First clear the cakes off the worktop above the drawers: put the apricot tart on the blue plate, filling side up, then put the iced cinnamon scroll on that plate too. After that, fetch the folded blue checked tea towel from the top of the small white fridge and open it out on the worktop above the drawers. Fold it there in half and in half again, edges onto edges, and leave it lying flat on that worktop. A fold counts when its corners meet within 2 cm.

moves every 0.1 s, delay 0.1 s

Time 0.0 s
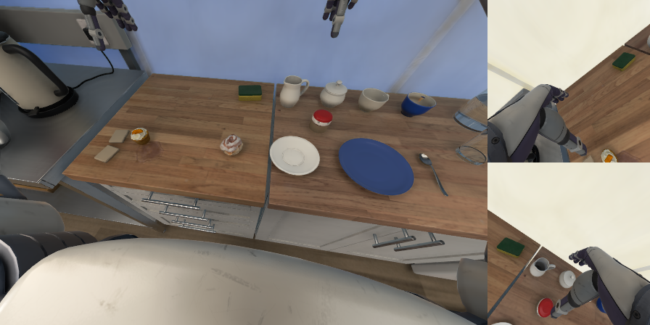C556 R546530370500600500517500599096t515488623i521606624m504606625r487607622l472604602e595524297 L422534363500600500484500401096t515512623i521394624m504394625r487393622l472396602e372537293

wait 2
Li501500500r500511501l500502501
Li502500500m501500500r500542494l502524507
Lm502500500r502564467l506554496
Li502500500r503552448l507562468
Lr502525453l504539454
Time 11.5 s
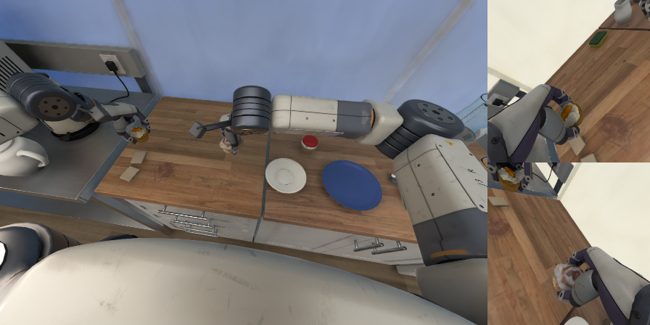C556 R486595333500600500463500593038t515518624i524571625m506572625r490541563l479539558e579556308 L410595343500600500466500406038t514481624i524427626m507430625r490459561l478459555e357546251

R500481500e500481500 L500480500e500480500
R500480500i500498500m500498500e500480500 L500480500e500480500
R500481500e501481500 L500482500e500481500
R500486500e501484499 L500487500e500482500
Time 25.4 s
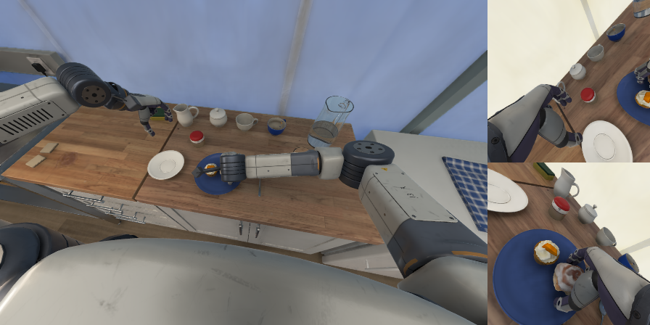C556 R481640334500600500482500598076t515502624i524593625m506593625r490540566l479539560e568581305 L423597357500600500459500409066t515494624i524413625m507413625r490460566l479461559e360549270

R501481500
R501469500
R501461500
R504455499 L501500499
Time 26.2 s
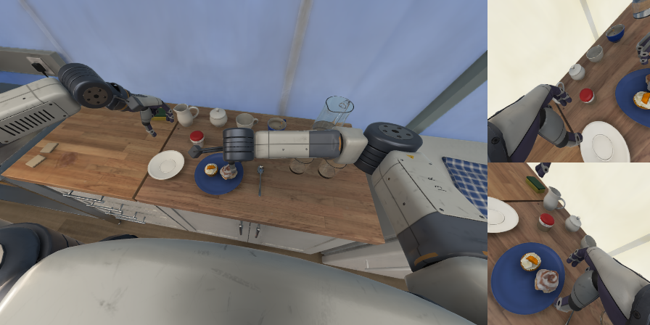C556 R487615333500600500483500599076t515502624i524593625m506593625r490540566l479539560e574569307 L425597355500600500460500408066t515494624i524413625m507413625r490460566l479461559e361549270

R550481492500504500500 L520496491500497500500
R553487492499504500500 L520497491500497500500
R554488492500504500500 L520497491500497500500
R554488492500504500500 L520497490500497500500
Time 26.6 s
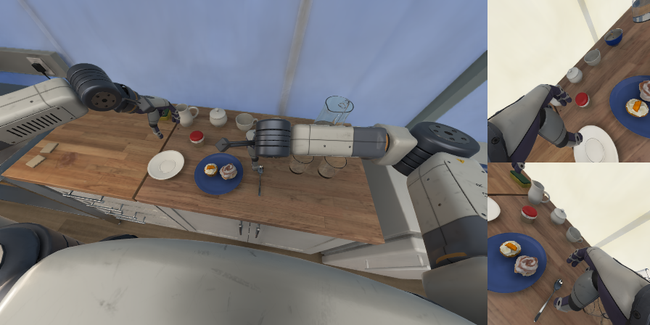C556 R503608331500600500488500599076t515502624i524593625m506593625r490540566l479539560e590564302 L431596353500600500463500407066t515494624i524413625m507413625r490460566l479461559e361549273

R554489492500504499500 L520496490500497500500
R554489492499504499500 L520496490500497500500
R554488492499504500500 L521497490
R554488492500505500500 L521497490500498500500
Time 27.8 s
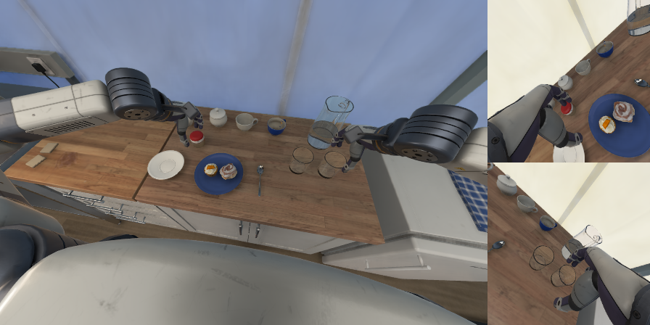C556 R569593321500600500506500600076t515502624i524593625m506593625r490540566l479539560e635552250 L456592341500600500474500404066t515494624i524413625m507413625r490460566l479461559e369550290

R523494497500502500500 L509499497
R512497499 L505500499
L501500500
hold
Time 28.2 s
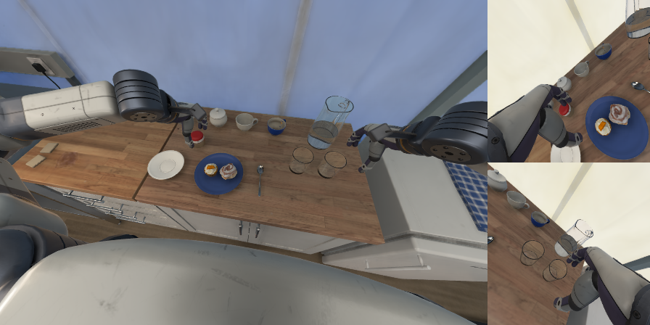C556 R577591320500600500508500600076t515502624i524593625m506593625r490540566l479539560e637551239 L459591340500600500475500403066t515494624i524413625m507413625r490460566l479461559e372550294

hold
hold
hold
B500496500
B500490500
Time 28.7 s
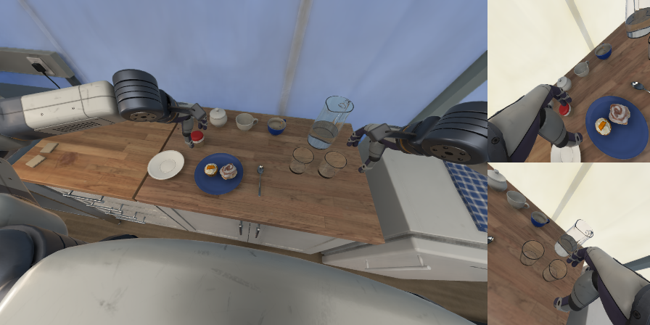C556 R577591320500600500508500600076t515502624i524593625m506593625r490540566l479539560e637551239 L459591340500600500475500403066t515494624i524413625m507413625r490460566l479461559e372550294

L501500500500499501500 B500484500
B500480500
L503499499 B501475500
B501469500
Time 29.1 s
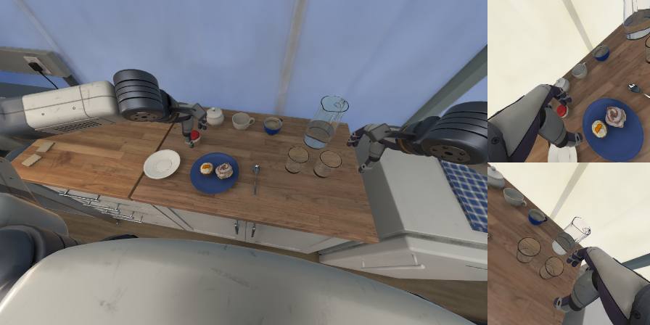C556 R577591320500600500508500600076t515502624i524593625m506593625r490540566l479539560e638551239 L459592340500600500475500403066t515494624i524413625m507413625r490460566l479461559e372550294

B500465500
B500461500
B500456500
L501500500 B500451500
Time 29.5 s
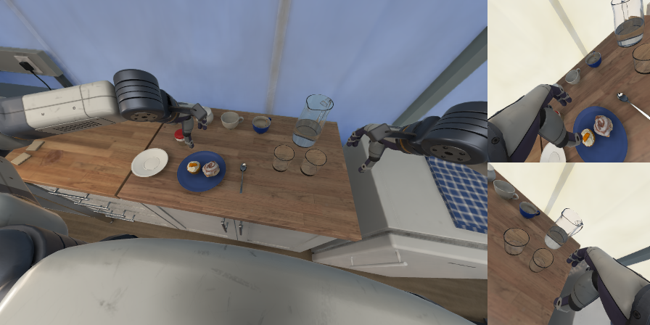C556 R577591320500600500508500600076t515502624i524593625m506593625r490540566l479539560e640551239 L459591340499600500475500403066t515494624i524413625m507413625r490460566l479461559e375550294

B500448500
B500445500
B500441500
B500438501
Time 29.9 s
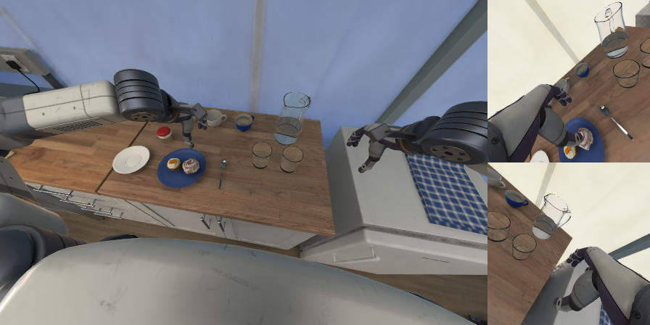C556 R577591320500600500508500600076t515502624i524593625m506593625r490540566l479539560e638551239 L459591340499600500475500403066t515494624i524413625m507413625r490460566l479461559e372550295

B500435501
B500432500
B500430500
B501429500
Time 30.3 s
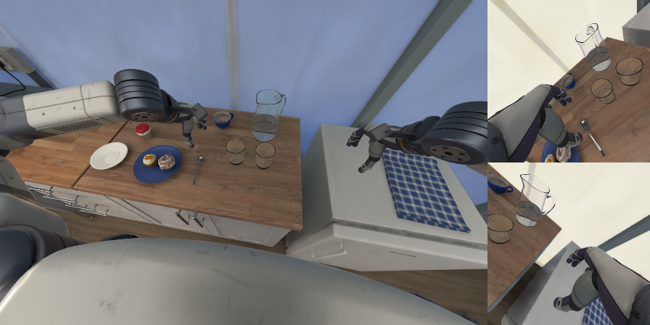C556 R577591320500600500508500600076t515502624i524593625m506593625r490540566l479539560e642551238 L459591340500600500475500403066t515494624i524413625m507413625r490460566l479461559e376550294

B501427500
B500426500
B500426500
B500424500
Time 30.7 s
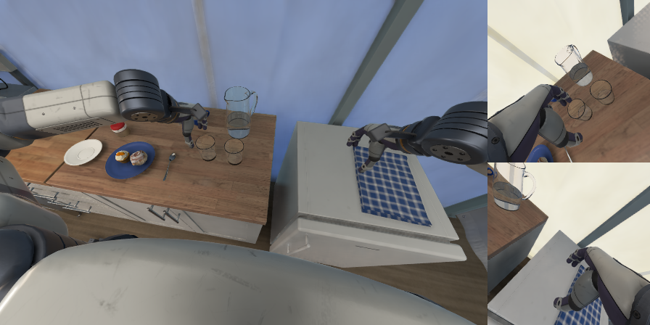C556 R577592320500600500508500600076t515502624i524593625m506593625r490540566l479539560e637551239 L459591340499600500475500403066t515494624i524413625m507413625r490460566l479461559e372550294

B500424500
B500426500
B500426500
B500427500
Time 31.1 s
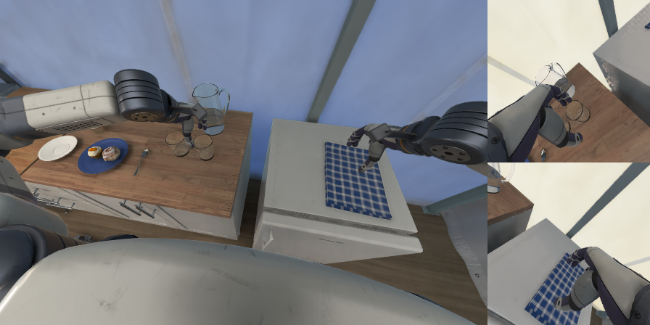C556 R577591320500600500508500600076t515502624i524593625m506593625r490540566l479539560e641551238 L459591340499600500475500403066t515494624i524413625m507413625r490460566l479461559e376550294

B500428501
B500431501
B500433500
B500434500
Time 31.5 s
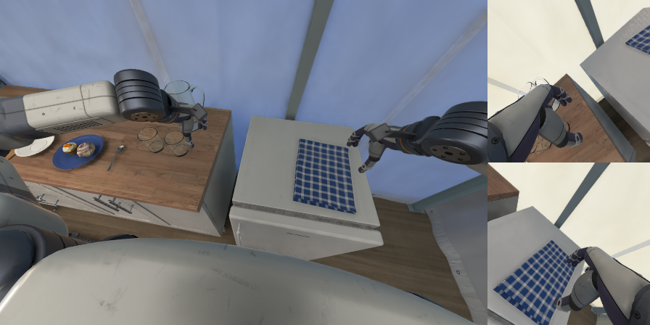C556 R577592320500600500508500600076t515502624i524593625m506593625r490540566l479539560e641551239 L459591340499600500475500403066t515494624i524413625m507413625r490460566l479461559e375550294

B500437500
B500441500
B500444500
B500448500
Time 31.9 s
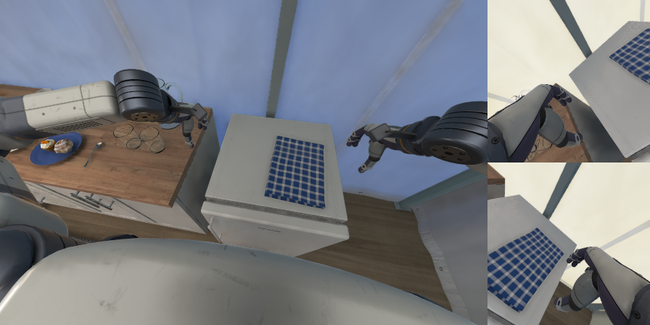C556 R577592320500600500508500600076t515502624i524593625m506593625r490540566l479539560e640551239 L459591340499600500475500403066t515494624i524413625m507413625r490460566l479461559e375550294

B500452500
B500456500
B500460500
B500465500
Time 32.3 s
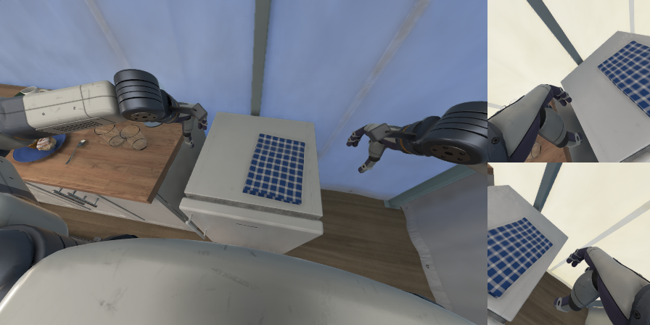C556 R577592320500600500508500600076t515502624i524593625m506593625r490540566l479539560e637551239 L459591340499600500476500403066t515494624i524413625m507413625r490460566l479461559e372550295

B500470500
B500474500
B500479500
B500484500
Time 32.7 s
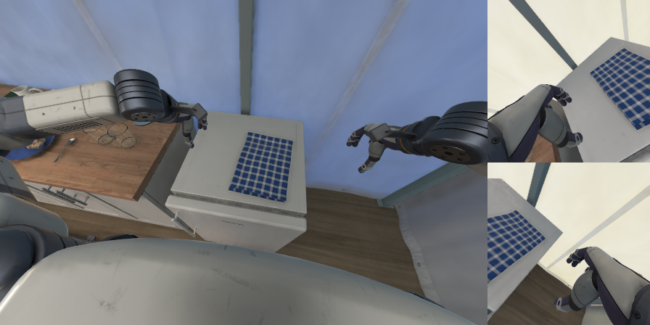C556 R577592320500600500508500600076t515502624i524593625m506593625r490540566l479539560e638551239 L459591340499600500476500403066t515494624i524413625m507413625r490460566l479461559e373550295

B500489500
hold
hold
hold
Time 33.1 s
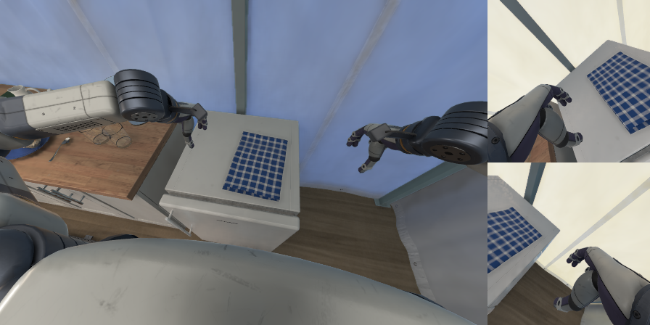C556 R577592320500600500508500600076t515502624i524593625m506593625r490540566l479539560e637551239 L459591340499600500476500403066t515494624i524413625m507413625r490460566l479461559e372550295

hold
hold
hold
hold
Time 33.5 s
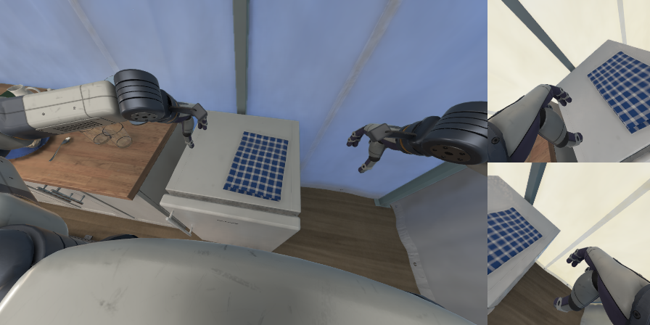C556 R577591320500600500508500600076t515502624i524593625m506593625r490540566l479539560e638551239 L459591340499600500475500403066t515494624i524413625m507413625r490460566l479461559e373550295

hold
R500500500 L501501500t500499500i500501500m500501500
R503501500 L508503498t500488500i500512500m500512500
R508502500 L517507496
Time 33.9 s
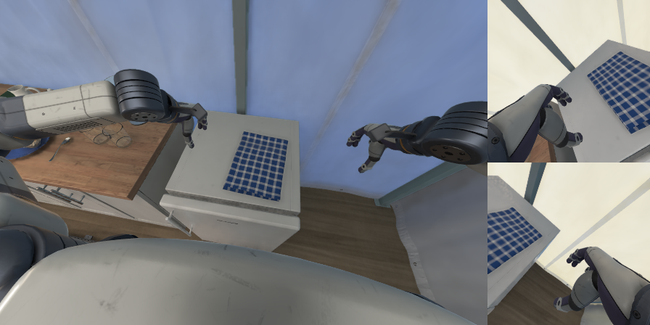C556 R577591320500600500508500600076t515502624i524593625m506593625r490540566l479539560e638551239 L459591340499600500475500403066t515494624i524413625m507413625r490460566l479461559e372550295

R513503500 L529511493t500489500i500510500m500510500
R516504500 L539515491t501493499i500503499m499503499
R519505500 L546518489t500498500i500502500m500502500
R521506500 L549520488t501494499i500505499m500505499r500500499e546513540
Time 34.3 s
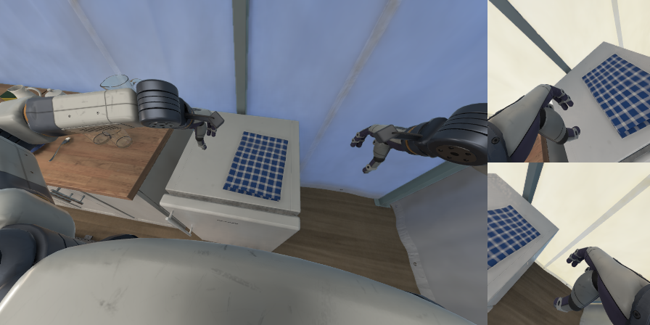C556 R581592320500600500508500600076t515502624i524593625m506593625r490540566l479539560e638551235 L469595337499600500475500403042t515481624i524425625m507425625r490460566l479461559e380553304

R521506500 L551521488t501486497i499509499m500509498r500500497l500500497e551514538
R520506500 L551520488t500501500i500499500m500499500r500500501l501500500e555514534
R521506500 L550520488r500500501l500500501e555515529
R521505500 L550520487e558517523
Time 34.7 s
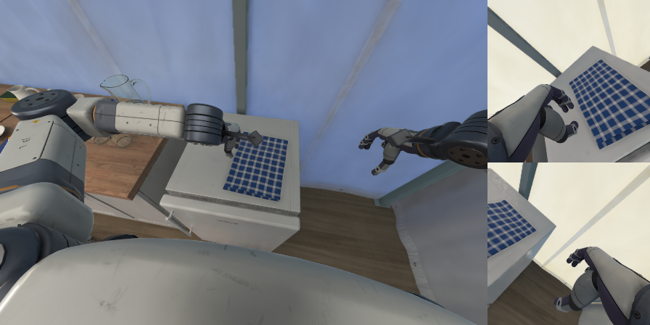C556 R589595320500600500508500600076t515502624i524593625m506593625r490540566l479539560e638550229 L489604333499600500476500403026t516472623i523431624m506431624r490460564l479461558e400558320

R521505499 L550520487e557517518
R520505499 L551520487500500499500e557517513
R520506500 L550521488e555515509
R520505500 L548524489
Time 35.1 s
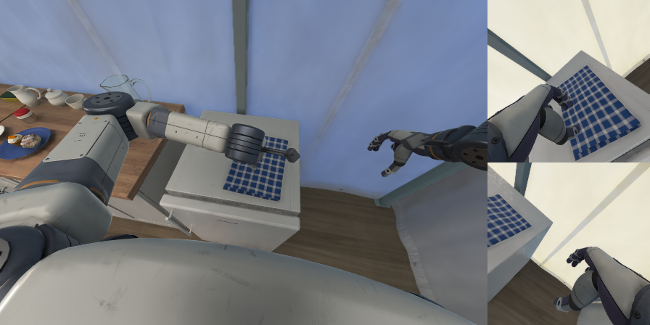C556 R598597320500600500508500600076t515502624i524593625m506593625r490540566l479539560e638549223 L509611328500600500476500403040t515480624i524426625m507425625r490460566l478461560e423565327

R517504500 L540529491
R513503500 L532535492
R508502500 L520539494
R504501500 L511538497e511518494
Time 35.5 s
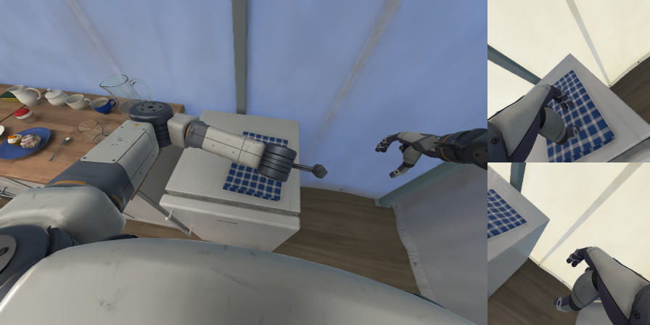C556 R604599320500600500508500600076t515502624i524593625m506593625r490540566l479539560e638549220 L525622324500600500476500403040t515481624i524426625m507425625r490460566l478461560e440572328

L504532499
R500500500 L501523500
L500513500
L500504500
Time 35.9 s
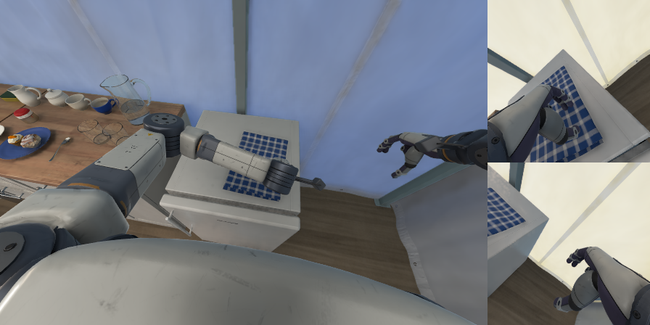C556 R606599320500600500508500600076t515502624i524593625m506593625r490540566l479539560e638549220 L528635324500600500476500403040t515481624i524426625m507425625r490460566l478461560e443579326

hold
hold
L500503500
L500509500
L499516499
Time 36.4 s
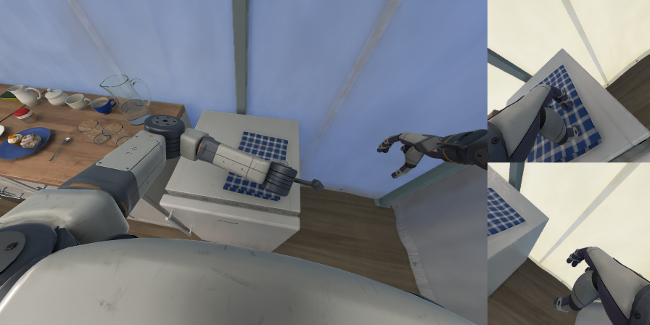C556 R606599320500600500508500600076t515502624i524593625m506593625r490540566l479539560e638549220 L528637324500600500476500403040t515481624i524426625m507425625r490460566l478461560e443580325

L499521500
L499522500
L500520500
L500514500
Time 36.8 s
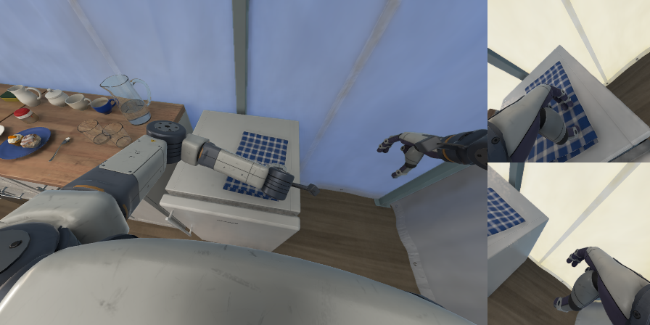C556 R606599320500600500508500600076t515502624i524593625m506593625r490540566l479539560e638549220 L528644324500600500475500403040t515481624i524426625m507425625r490460566l478461560e443584324

L500508499
L499506499
L499505500
L499504500
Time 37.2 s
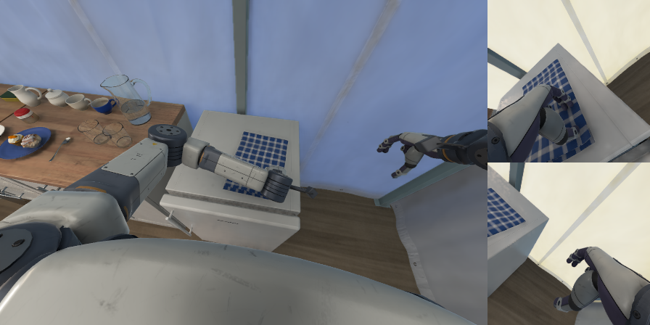C556 R606599320500600501508499600076t515502624i524593625m506593625r490540566l479539560e638549220 L529647324500600500475500403040t514480624i524425625m506425625r490460566l478461560e443585323

L499503500m500501501
Lt501501501
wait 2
L500503500
Lt501501500i500501501
Lt502501500
hold
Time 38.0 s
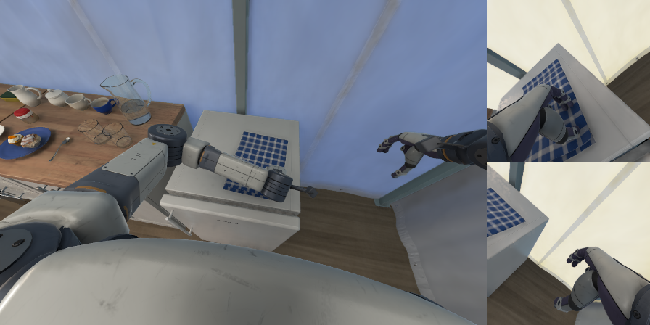C556 R606599320500600500508500600076t515502624i524593625m506593625r490540566l479539560e638549220 L528647324500600500475500403040t514481625i524426625m506426626r490460566l478461560e443585323

L499503499t501495500i500507500m500506500
hold
Li500508499m500506499
Lt500495500i500507500m500506500
Lt500495500i500507500m500505500
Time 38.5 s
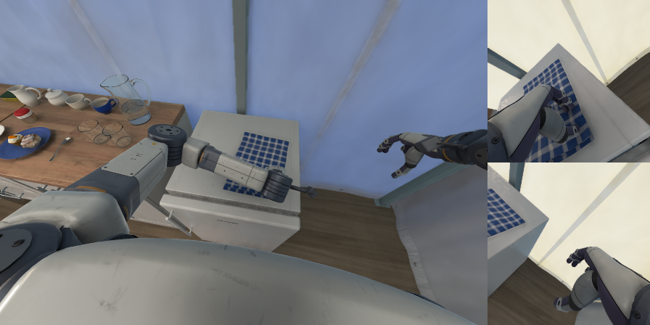C556 R606599320500600500508500600076t515502624i524593625m506593625r490540566l479539560e638549220 L528647324500600500475500403032t515478625i524432626m506431626r490460566l478461560e443585323

Lt500495500i500506500m500505500
Lt500494500i500508500m500506500
L500502500t500493499i500508499m500506499
Lt501492500i500508499m500506500
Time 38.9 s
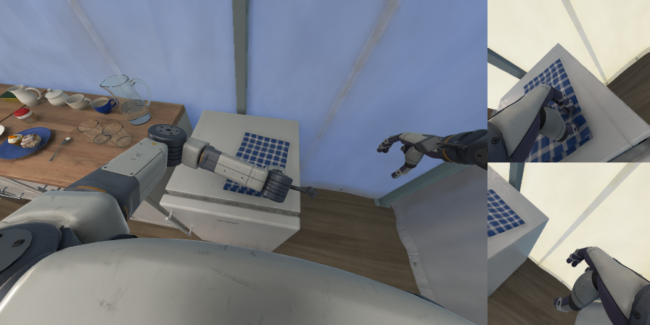C556 R606599320500600500508500600076t515502624i524593625m506593625r490540566l479539560e638549220 L528647324500600500475500403023t514476625i524439626m506437626r490460566l478461560e443585323

Lt501493500i500509499m500506500
L499503500t501494499m500505500
Lt501498499i499507499m500506500
L499503501i499506498m500506499
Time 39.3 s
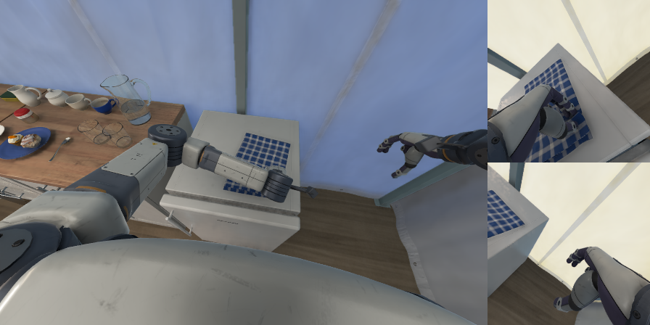C556 R606599320500600500508500600076t515502624i524593625m506593625r490540566l479539560e638549220 L528647323500600500475500403011t515471625i525448626m507444626r490460566l478461560e443585323

Lm500506500
Lt501492498m499503498
Lt502479494i498506497m499508495r500500498l501500498
Lt503468488i496512495m498512492r500500497
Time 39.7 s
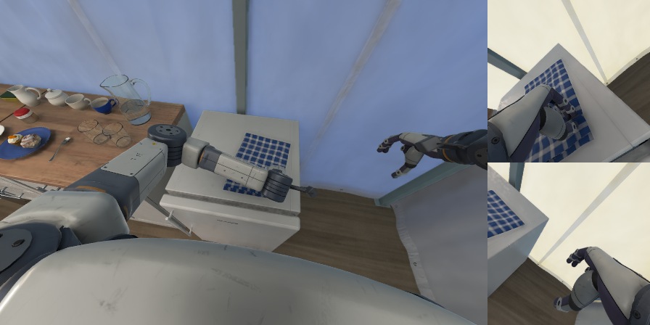C556 R606599320500600500508500600076t515502624i524593625m506593625r490540566l479539560e638549220 L528647324500600500475500403007t515472625i524453624m507448626r490460566l478461560e443585323

Lt504467486i495514493m499513492l501500497
Lr500500497
Li495515493m502511494r500500497l501500498
Lt505468486r500500497l500500498
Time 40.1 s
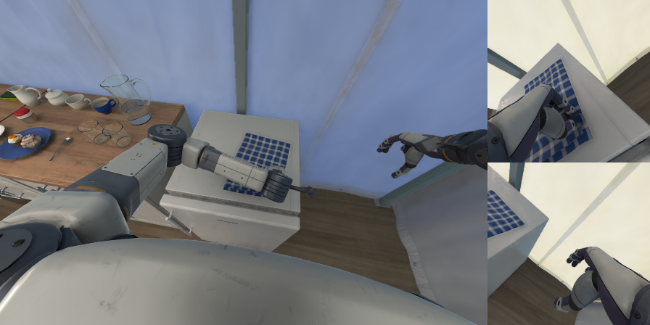C556 R606599320500600500508500600076t515502624i524593625m506593625r490540566l479539560e638549220 L528647324500600500475500403001t514467624i523452625m504451623r490460563l479461557e443585323

Lm501512493r500500497l500500498
Lt504467485i494515492m501512493r500500497l500500498
L500502500t504466485m501513493l500499498
Lr500499498l500499498
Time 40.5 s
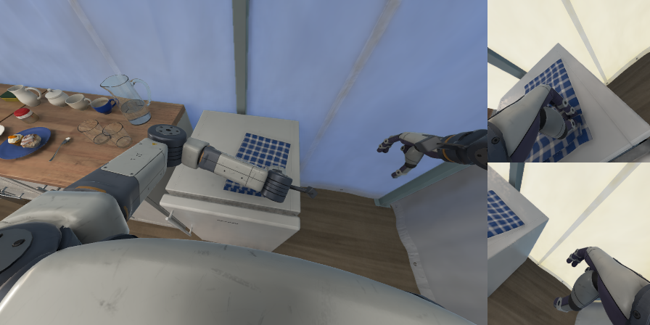C556 R606599320500600500508500600076t515502624i524593625m506593625r490540566l479539560e638549220 L528647324500600500475500403000t515468624i524453625m505451623r491460560l479461555e443585323

L500498501l500499498
L501490503t504466485i493515493m499514492
L501480505m499514492r499499499l500499499
L502472507t504466485l500499499
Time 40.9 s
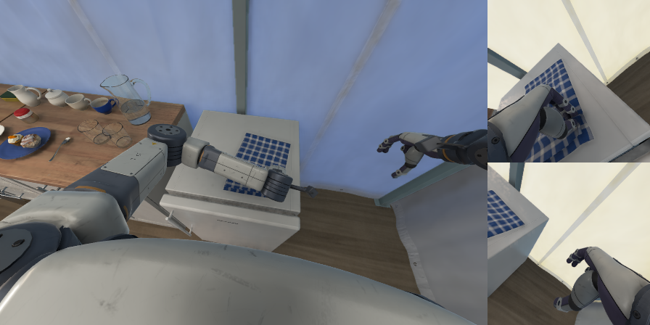C556 R606599320500600500508500600076t515502624i524593625m506593625r490540566l479539560e638549220 L528646324500600500476500403000t515467624i525453625m505451624r491459557l479459552e443585323

L502468507r499499499e501482507
L502466508r500499499e501482507
L502470507r500498499e501484506
L502477506m499515492e501487505
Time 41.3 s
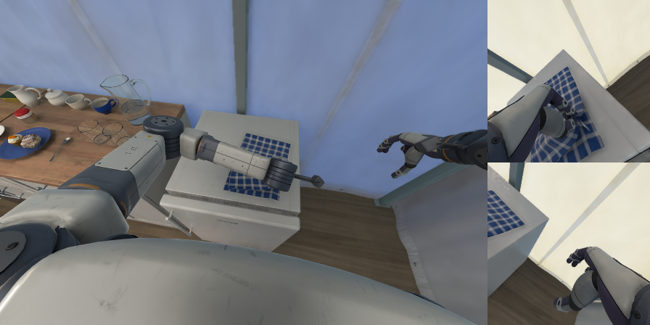C556 R606599320500600500508500600076t515502624i524593625m506593625r490540566l479539560e638549220 L529634327500600500476500403000t515467624i524454624m506451624r490458556l478458551e443579326

L501485504t504465485
hold
L500498500
Lt505464484m499515491
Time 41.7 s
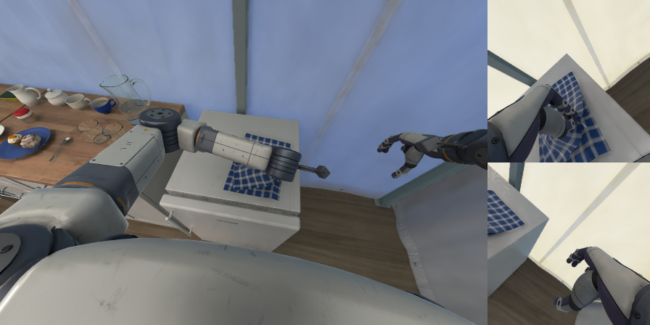C556 R606599320500600500508500600076t515502624i524593625m506593625r490540566l479539560e638549220 L529627328500600500476500403000t515467625i524454624m506451625r490457556l478458551e443575327

hold
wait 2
R491503499t500506500i500494500m500495500 L499496504500501500500
R480505499500501500500t500513500i500487500m500488500 L498491509500503500500
R466509498500503500500t500513500i500487500m500488500 L496485515500505500500
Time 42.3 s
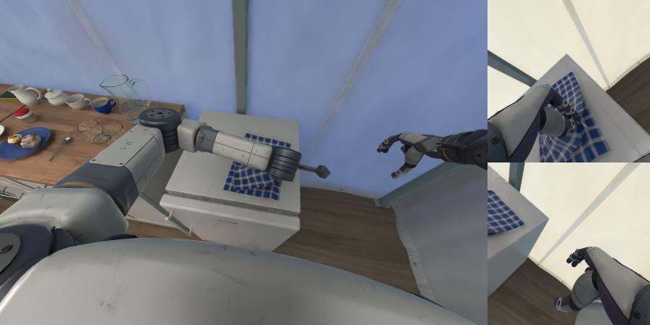C556 R605599320500600500508500600074t515503624i523592625m506592625r490540566l479539560e638549220 L529626329500600500475500403000t515467625i524454624m506451625r490457556l478458551e443575327

R456511498500504500500t500510500i500489500m500489500 L495482518500507500500
R448514497499504500500t500507500i500496500m500497500r500500499l500500499 L494478522500508500500
R444515497499504500500t500502500i500497500m500496500r500499500l501500500 L494476524499508500500
R443515496500505500500t500506499i500496500m500496499r500500499l500500499e494516551 L494475525500508500500
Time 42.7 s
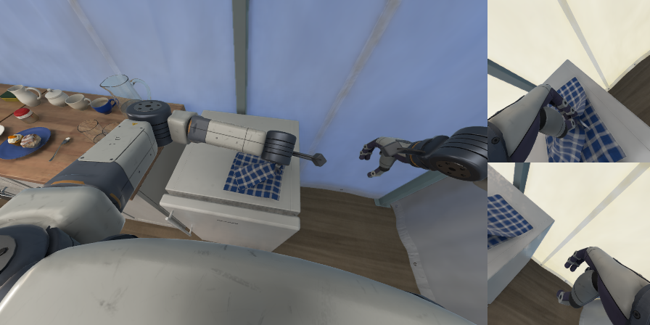C556 R589603319500600500513500599047t515516624i523577625m506578625r490540566l479539560e638552229 L528620335500600500467500406000t515467625i524454624m506451625r490457556l478458551e437570329

R443515496500505500500t501516497i499490499m500490498r500500497l500500498e490518556 L494475525500509500500
R444515497500505500500t500504500i500498500m500498500r500501500l499500500e484520561 L494475525500509500500
R445516497500504500500t499495501i500503500m500502501r500500501l500500501e477523563 L494476525500509500500
R447519499500504500500t499490502e472526561 L495478524500509499500
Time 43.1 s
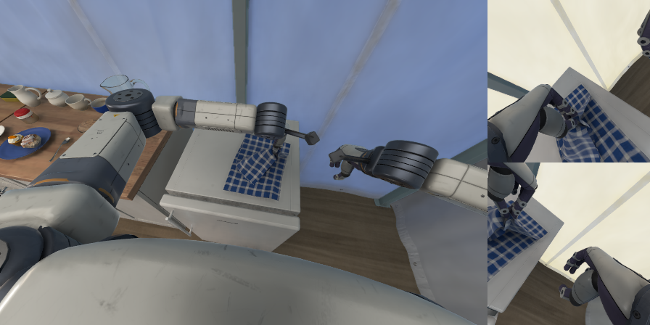C556 R569609317500600500518500598031t516526623i523571625m506572624r490540564l479539558e634559251 L525611344500600500457500409000t515467625i524454624m506451625r490457556l478458551e431563329

R450523500500503500500e468527556 L496480524500509499500
R456526503 L497483523500509500500
R461528504500501500500 L497485523500509500500
R466530506 L498487522500509500500e495490500
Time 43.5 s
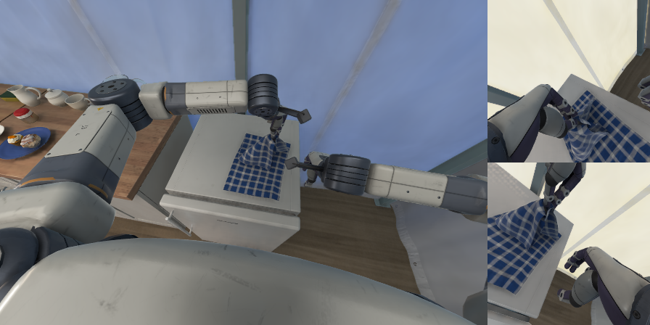C556 R547618317500600500523500597043t515518625i523576625m506576625r490540566l478539559e622569272 L523602355500600500445500416000t515467625i524454624m506451625r490457556l478458551e426558329

R469532506 L498489521500509500500e496491500
R471532507 L498489521500509500500
R473530507 L498490520500508499500
R478524506 L499492516501506499500
